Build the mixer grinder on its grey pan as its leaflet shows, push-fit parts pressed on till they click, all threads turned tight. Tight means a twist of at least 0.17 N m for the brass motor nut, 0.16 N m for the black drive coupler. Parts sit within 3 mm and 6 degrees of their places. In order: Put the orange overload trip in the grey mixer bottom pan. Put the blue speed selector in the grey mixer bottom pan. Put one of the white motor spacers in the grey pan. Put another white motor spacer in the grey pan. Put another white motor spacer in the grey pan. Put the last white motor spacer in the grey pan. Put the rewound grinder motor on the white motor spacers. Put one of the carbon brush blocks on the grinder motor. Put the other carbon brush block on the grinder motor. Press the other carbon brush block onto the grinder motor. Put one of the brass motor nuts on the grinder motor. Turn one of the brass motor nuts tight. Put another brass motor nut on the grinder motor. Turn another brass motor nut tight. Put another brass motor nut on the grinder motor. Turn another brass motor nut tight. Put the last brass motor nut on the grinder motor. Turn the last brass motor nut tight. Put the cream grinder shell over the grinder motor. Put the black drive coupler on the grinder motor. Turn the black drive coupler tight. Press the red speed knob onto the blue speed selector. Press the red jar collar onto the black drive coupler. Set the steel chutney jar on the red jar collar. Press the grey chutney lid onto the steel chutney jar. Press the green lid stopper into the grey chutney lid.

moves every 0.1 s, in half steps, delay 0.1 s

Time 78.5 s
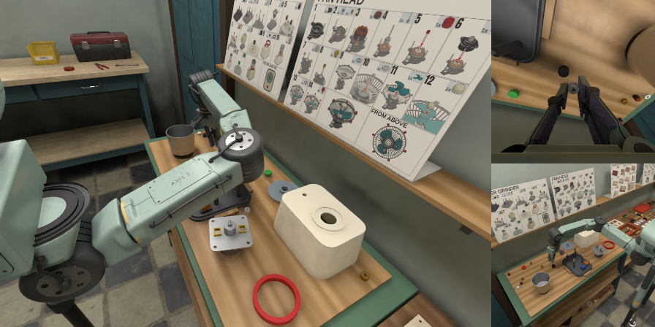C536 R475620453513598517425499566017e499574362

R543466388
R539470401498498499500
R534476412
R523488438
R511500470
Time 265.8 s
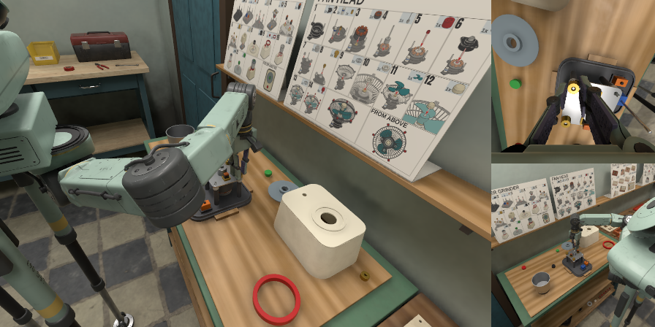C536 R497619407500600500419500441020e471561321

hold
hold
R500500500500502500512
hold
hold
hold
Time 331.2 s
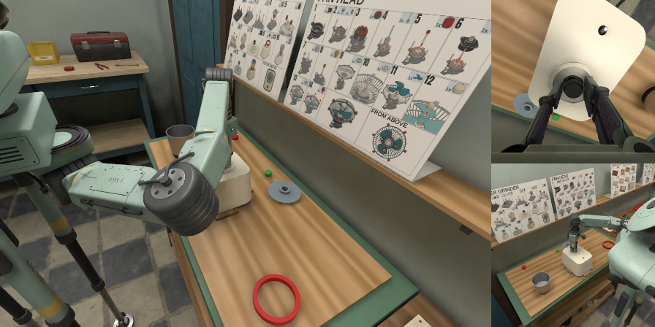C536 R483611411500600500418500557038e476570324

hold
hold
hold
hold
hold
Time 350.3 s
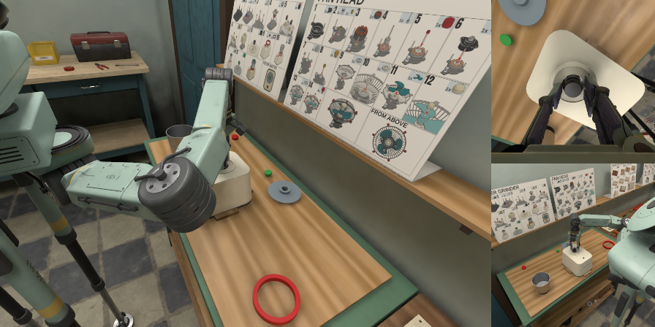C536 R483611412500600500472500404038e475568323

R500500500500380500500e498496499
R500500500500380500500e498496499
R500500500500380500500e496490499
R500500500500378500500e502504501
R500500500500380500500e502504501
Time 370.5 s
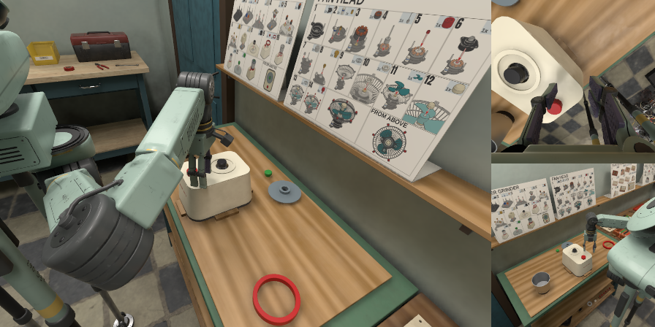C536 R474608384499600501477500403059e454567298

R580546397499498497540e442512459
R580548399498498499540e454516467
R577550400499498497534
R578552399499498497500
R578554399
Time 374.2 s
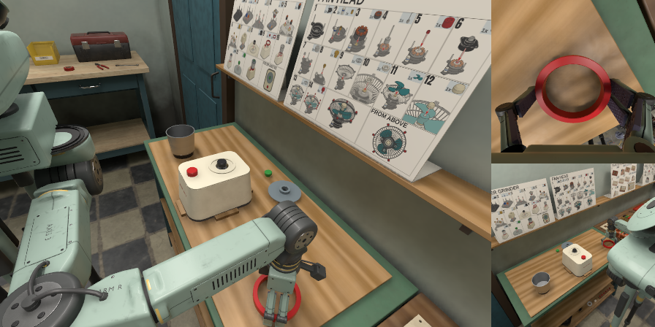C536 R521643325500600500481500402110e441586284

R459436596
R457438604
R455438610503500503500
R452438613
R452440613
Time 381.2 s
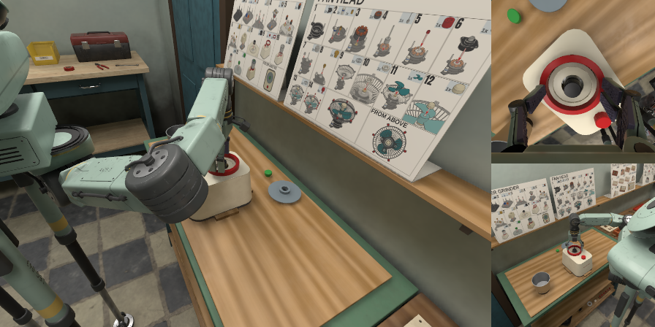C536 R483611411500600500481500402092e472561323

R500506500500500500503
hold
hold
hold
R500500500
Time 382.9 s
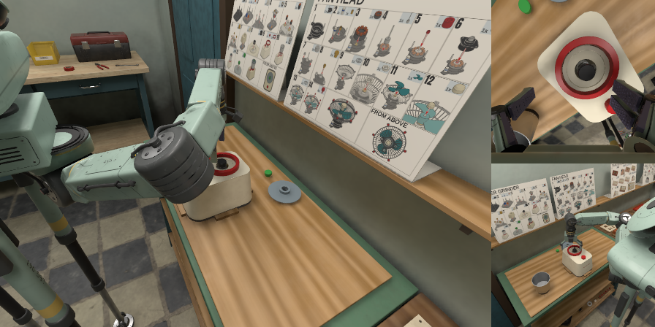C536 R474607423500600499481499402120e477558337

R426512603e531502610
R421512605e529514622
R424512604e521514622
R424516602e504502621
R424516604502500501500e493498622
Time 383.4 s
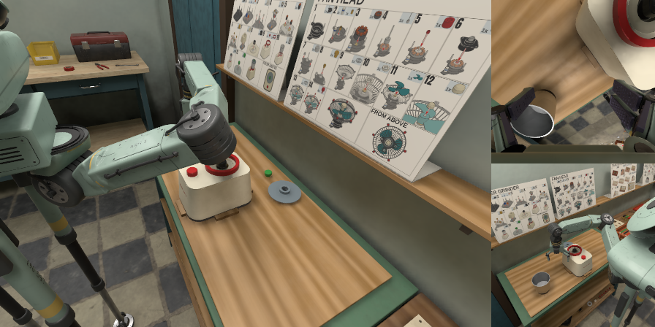C536 R456610447500600499481499402120e482560362

R426514603e493522623
R431514594e488528613
R441518582e481518595
R452516567502502501500e477506573
R471512539
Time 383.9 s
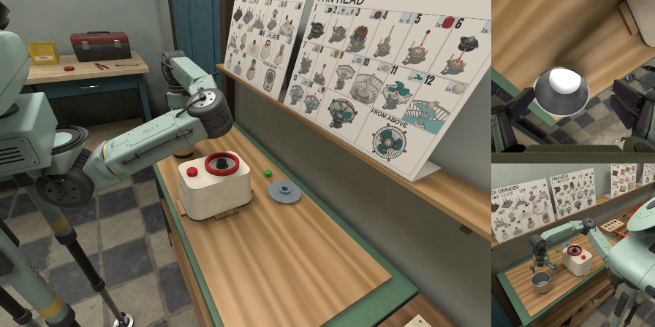C536 R438614472500600499481499402120e479563392

R491510514502500501500
hold
hold
hold
R503516499
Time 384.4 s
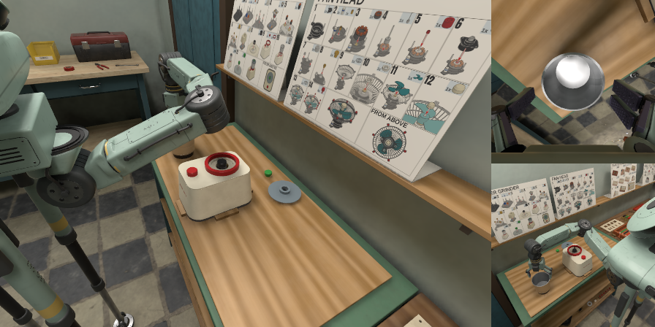C536 R434616477500600500481500402120e477563398

R503530499
R503534499
R500528500
R501526498
R500524500
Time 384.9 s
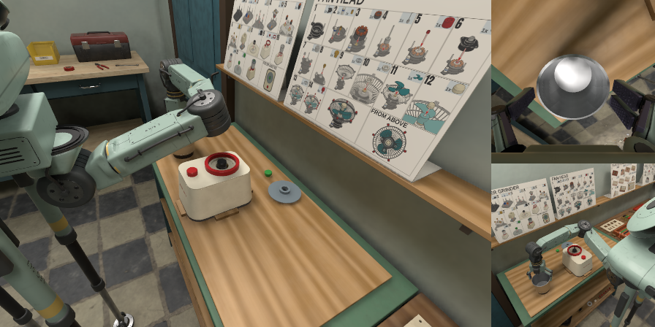C536 R434623476500600500481500402120e478566397

R502516501
R500506500
hold
hold
R500500500500500500486
hold
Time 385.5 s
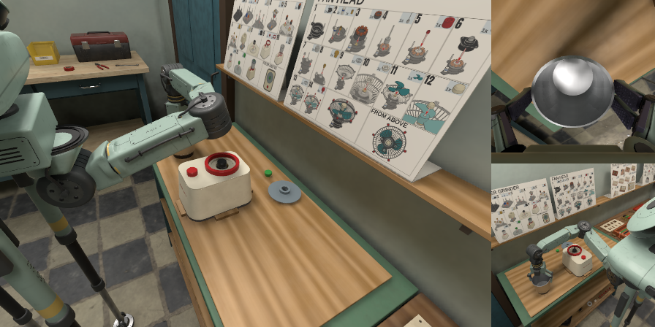C536 R434626476500600500481500402120e478567397

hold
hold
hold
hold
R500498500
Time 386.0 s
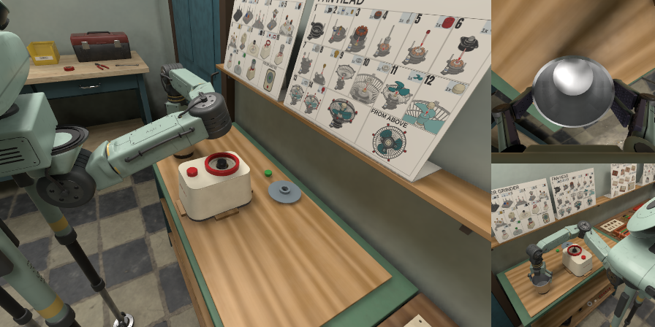C536 R434626477500600500481500402114e478567397

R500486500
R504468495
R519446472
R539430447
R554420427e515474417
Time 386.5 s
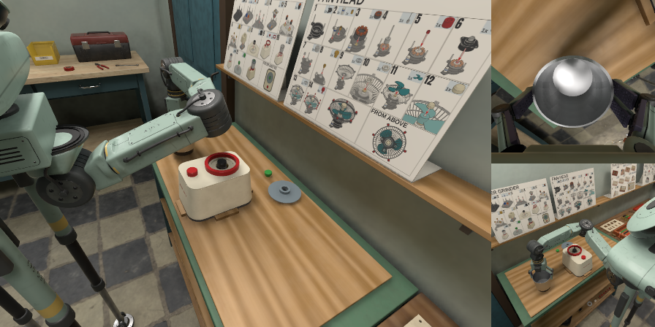C536 R438616471500600500481500402115e479563391

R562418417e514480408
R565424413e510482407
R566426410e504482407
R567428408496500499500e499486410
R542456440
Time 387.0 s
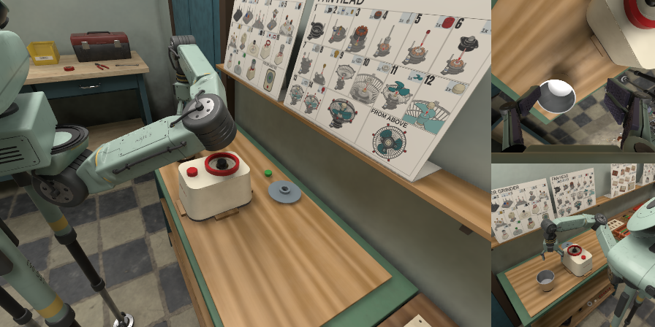C536 R455596449500600500481500402106e482558366

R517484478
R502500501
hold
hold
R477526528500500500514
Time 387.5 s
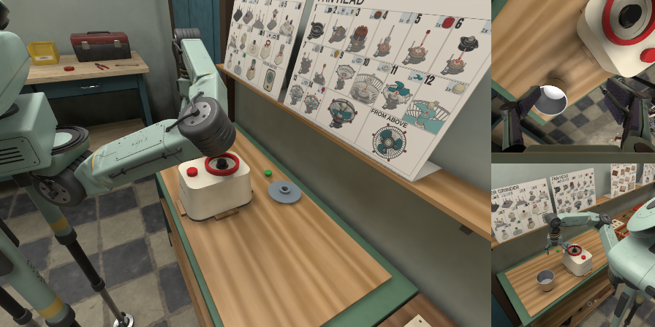C536 R458594446500600499481499402106e481558363

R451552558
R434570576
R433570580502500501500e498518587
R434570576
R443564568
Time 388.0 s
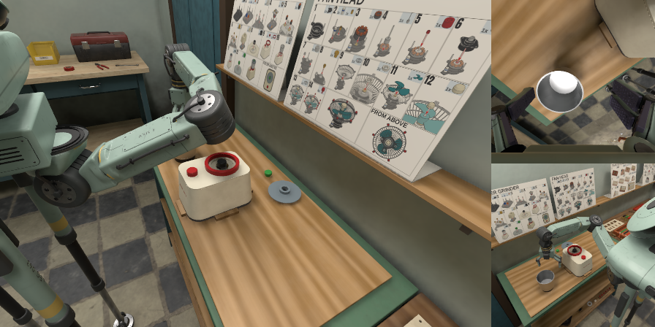C536 R444608462500600499481499402120e481560379

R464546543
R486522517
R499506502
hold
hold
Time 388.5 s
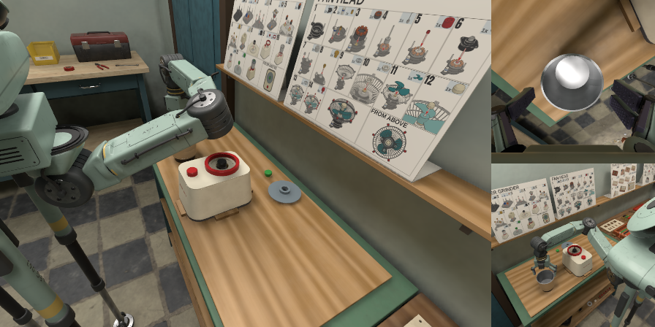C536 R437616469500600500481500402120e479563389

hold
hold
hold
R500498500
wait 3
R499516502
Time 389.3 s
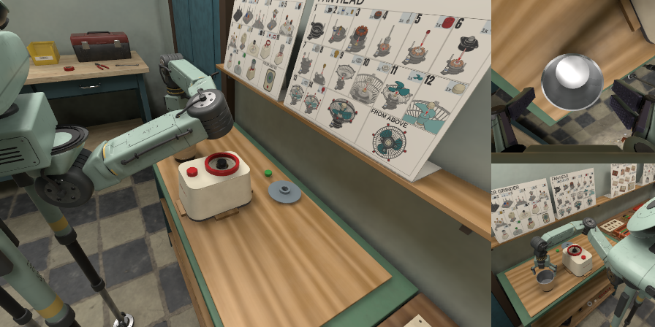C536 R437616469500600500481500402120e479563389

R499532504
R499538502
R499530502
R500526500
R498524499
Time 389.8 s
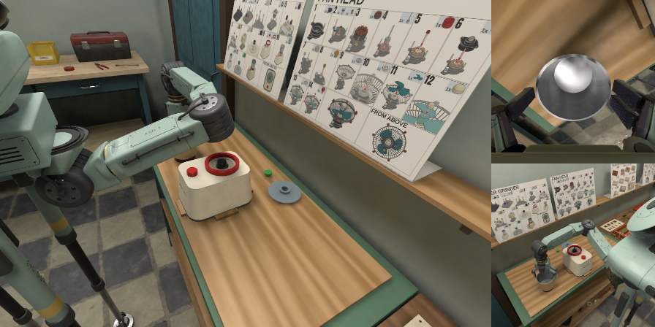C536 R437623469500600500481500402120e480565390

R500516500
hold
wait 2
R500500500500500500486
hold
hold
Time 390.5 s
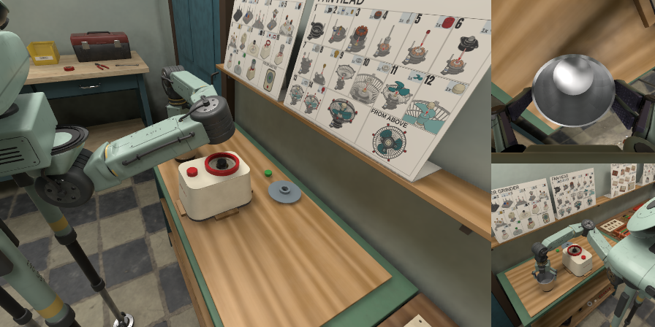C536 R437626469500600500481500402119e481567390

hold
hold
hold
R500492500
R500478500
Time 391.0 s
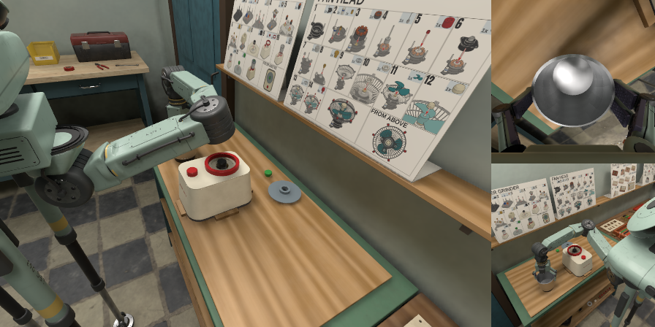C536 R437626469500600500481500402114e481567390

R507458490
R524440470e503482463
R538428451e508482440
R549420438
R554416427500500500500
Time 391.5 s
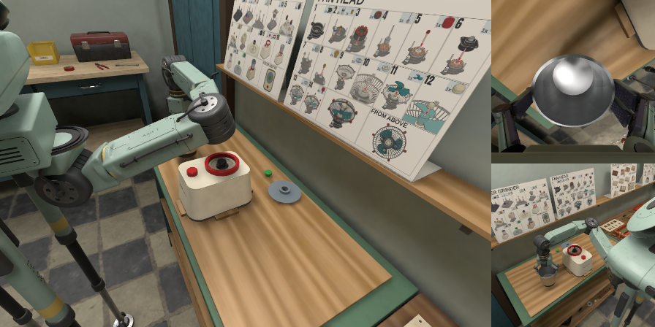C536 R442614464500600500481500402114e481563383

R559416420
R564420417
R567422414e496494413
R567434412
R570444409
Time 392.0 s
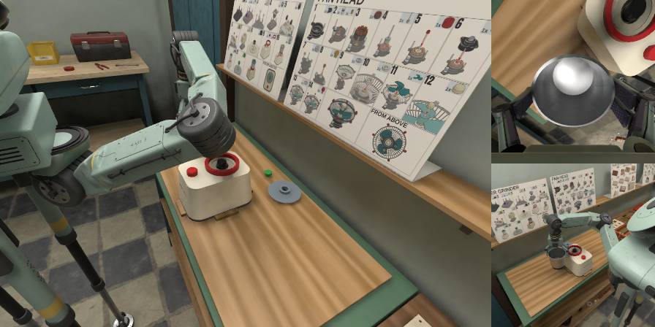C536 R458593444500600501481501402114e481558360

R574456404e479492406
R577474400e472492401
R576488404e464490401
R564500415e464492420
R546506439e475498446
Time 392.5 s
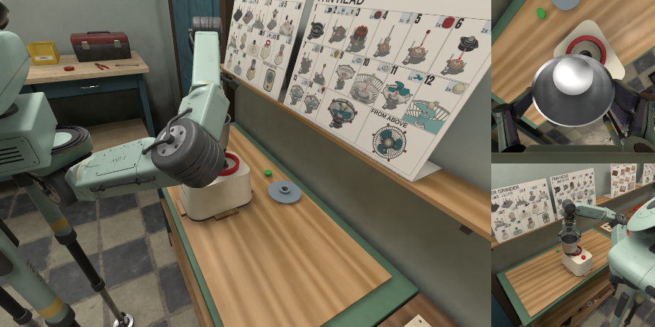C536 R477584419499600501481501402114e476557335

R522510469
R506510494
hold
R499500502
hold
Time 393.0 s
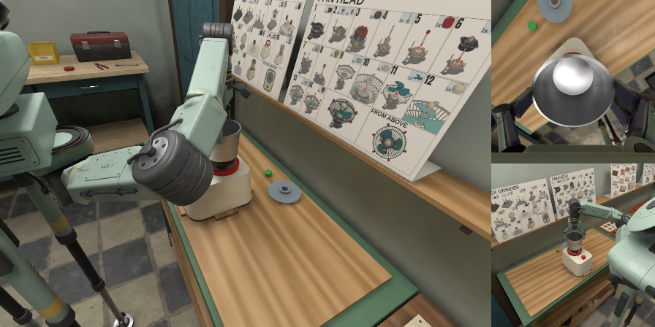C536 R483586411500600500481500402114e473558328

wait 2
R500506500499500497500
R500512500
R499512502
R500510500
R500510500
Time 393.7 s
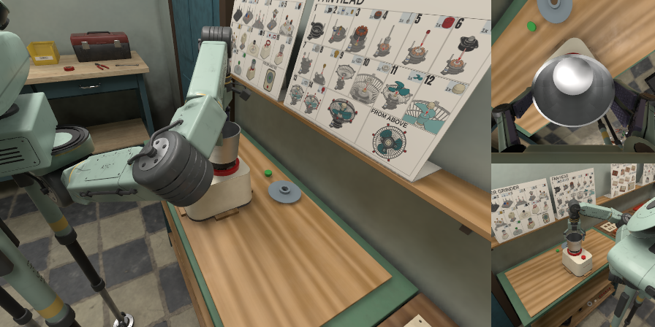C536 R483588412501600500481500402114e473558328

R500512500
R500514500
R500516500
R500510500
hold
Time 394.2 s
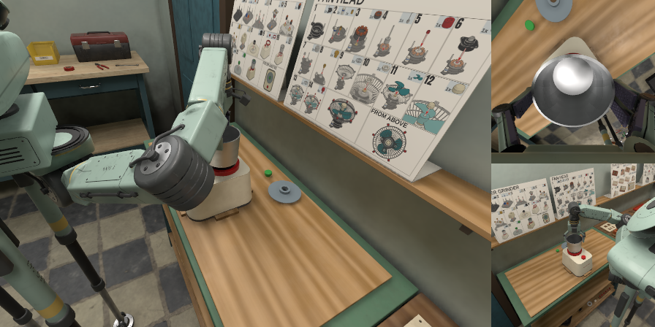C536 R483592412501600499481500402114e474560327

R500502500
hold
R500504500500500500510
hold
hold
hold
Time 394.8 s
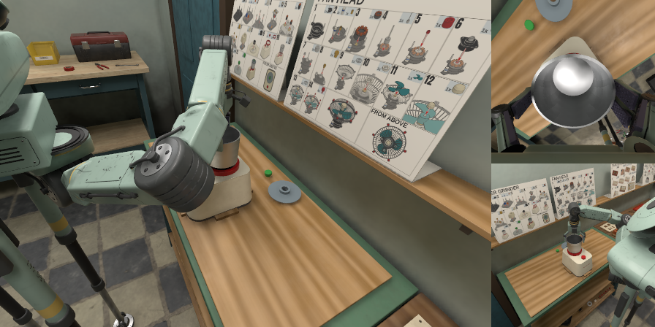C536 R483592412501600500481500402118e474560327

R498496499
R500484500
R500470500
R500458500
R500454500
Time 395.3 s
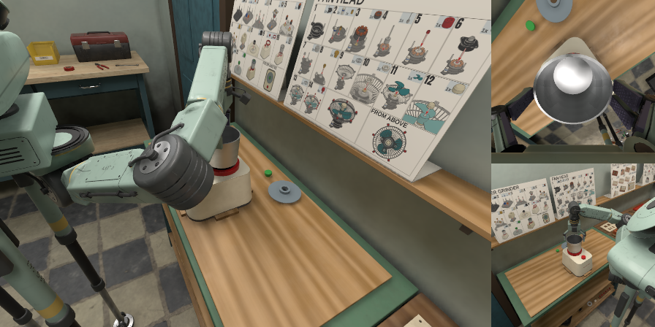C536 R483589412501600500481500402120e473559327

R500468500
R500488500
hold
R500500500
R504498499499500497460
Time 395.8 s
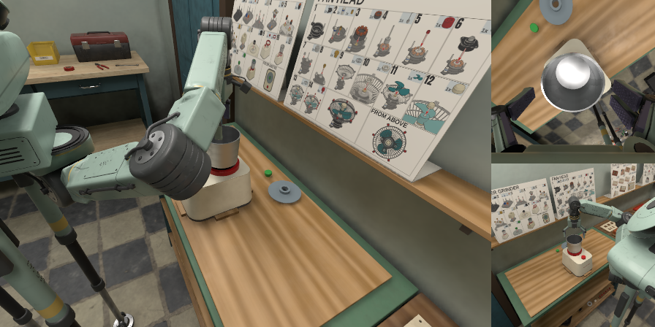C536 R483583412501600500481500402120e472556329

R528490492499496496460
R553484483499492496460
R572492478502490494460
R577508480501490490460e499506491
R578534486502490488460e495504484
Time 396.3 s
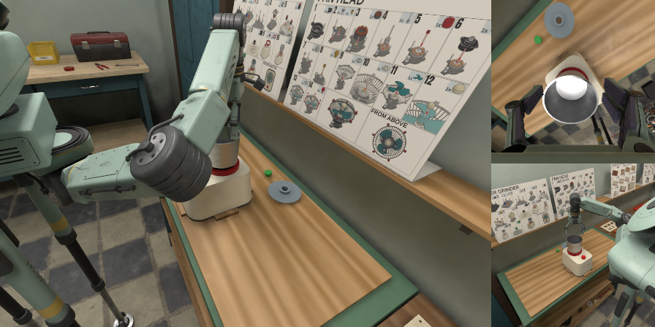C536 R497581408506600500487501401090e473557328

R571558493502492486460e500518481
R566580497502492486500
R562596503502490486500
R558604508502488486500
R556606509502488486500
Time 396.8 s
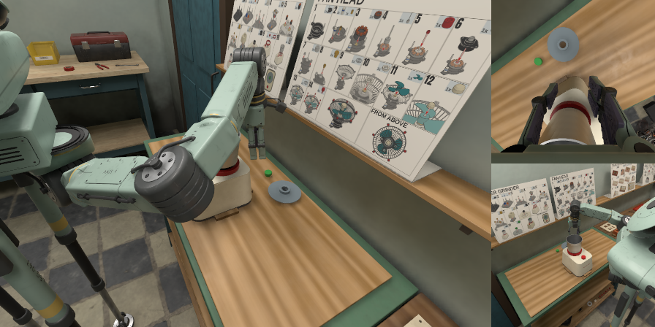C536 R514602408516599503496503400050e475566324

R557604513502488488500
R557598520500486487500
R559588527497484489500
R563580528497484491500
R557564526498486493500
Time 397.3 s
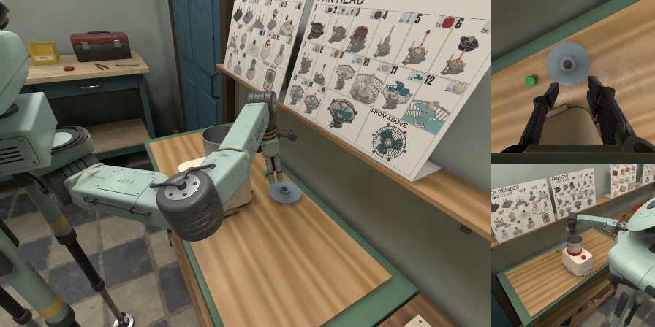C536 R529626413524597504510502400050e480578328

R547552523498488493500
R529534515497492495500
R510518507
hold
hold
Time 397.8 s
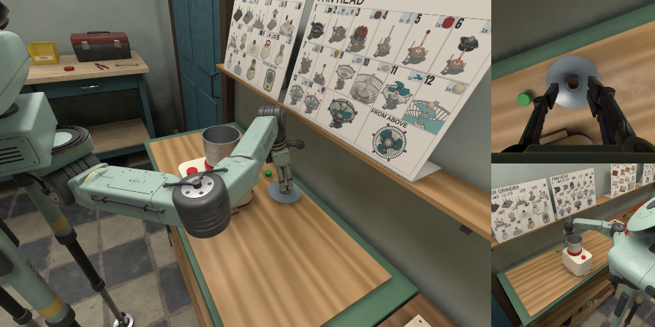C536 R536634416527596504515500401050e482581332

R500500500
hold
R502502501
R506516500
R510530501
R512536502
R510530501
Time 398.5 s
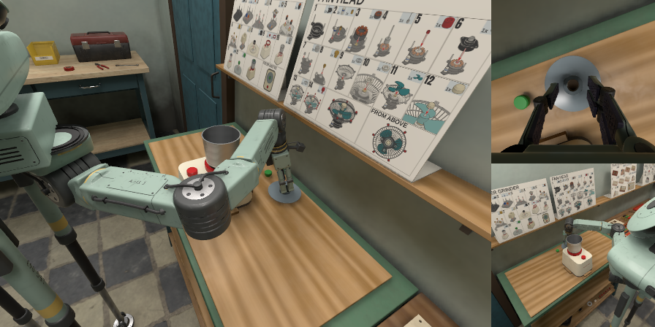C536 R537637417527596504515500401050e483583332

R506516500
R502506501
hold
hold
R500500500503500499479
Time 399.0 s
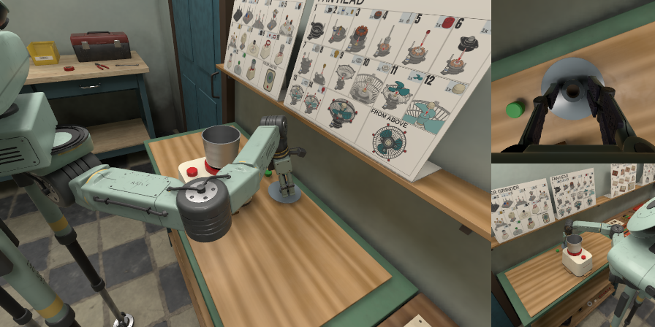C536 R538641417527596504515500401050e483585333

hold
R500500500500500500500
hold
hold
hold
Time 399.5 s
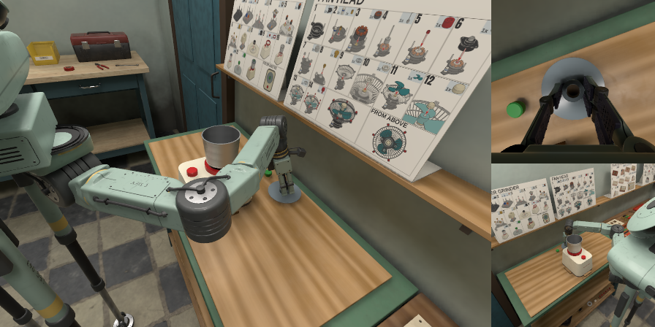C536 R538641417527596505515500401036e483585332

R500498500
R494486498500500500490
R489470496
R478454489501502498500
R468444482503504497500
